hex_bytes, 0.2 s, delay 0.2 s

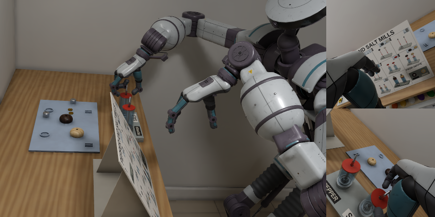R -66 684 1583, -1 100 1, -86 0 -50, 32, tips 24 22 137, 24 95 138, 8 54 91. L 164 557 1125, 0 100 0, 95 0 31, 119, tips 22 14 152, 30 -130 154, 6 -130 154. Base. Camera 809, 6 42 91, 99 -13 0

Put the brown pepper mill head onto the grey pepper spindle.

7E08B0661800800800BA3800800800800800800800800800800800800800800800000800800800800800800800800800800800800
